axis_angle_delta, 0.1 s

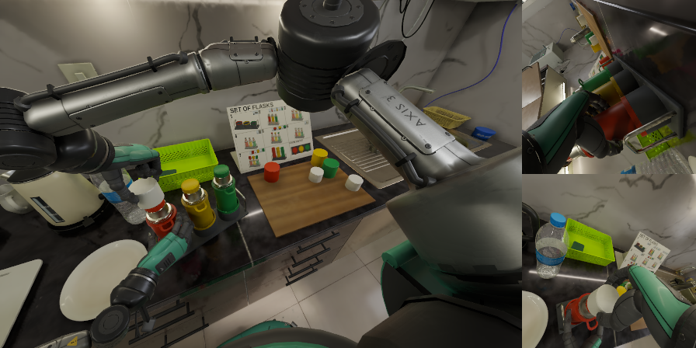R 440 101 267, 1 1 -100, 89 -46 1, 50, tips 15 13 124, 24 78 126, 6 79 125, -10 42 56, -22 42 51. L 433 99 106, 98 13 -17, -13 99 1, 61, tips 15 -9 124, 21 -84 125, 5 -85 126, -13 -85 122, -27 -84 109. Base. Head -23 40. Camera 95 -32 550, 68 -30 -67, -39 -92 1

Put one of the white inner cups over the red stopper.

right position: 0.0 -0.1 -1.2; rotation: 0.70 -0.72 0.01 0.7; gripper: 3.5; thumb: 0.1 1.2 -0.2; index: -0.1 -0.7 -0.1; middle: 0.0 -0.6 -0.1; ring: 0.0 0.0 0.0; little: 0.1 0.0 0.0
left position: 0.0 0.0 0.0; rotation: -0.99 0.16 0.03 0.2; gripper: 4.6; thumb: 0.1 -2.9 -0.4; index: 0.0 1.5 -0.1; middle: 0.0 0.9 -0.1; ring: 0.0 0.5 0.0; little: 0.0 0.2 0.1
base: 0.0 0.0 0.0
